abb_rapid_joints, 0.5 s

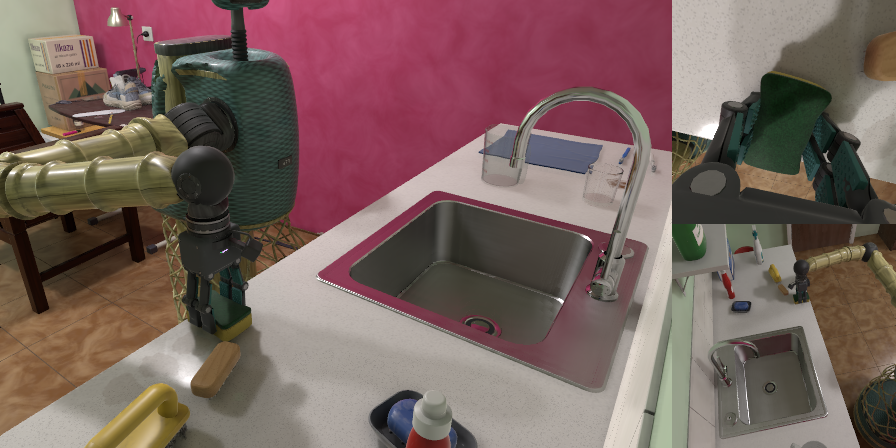R joints 143 86 48 108 95 100 21, 580 -617 937, 1 -1 -100, 0 -100 1, 53. Torso joints 503. Camera 1120 -1051 1429, -52 73 -45, 81 58 1
MoveAbsJ [143.4,86.5,48.3,108.0,95.1,100.3,20.6], vmax, fine, tool0;
g_MoveTo 53.3;
Set_torso [503.3];

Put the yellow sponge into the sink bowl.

MoveAbsJ [143.0,86.2,47.8,109.0,96.2,98.9,21.8], vmax, fine, tool0;
g_MoveTo 51.7;
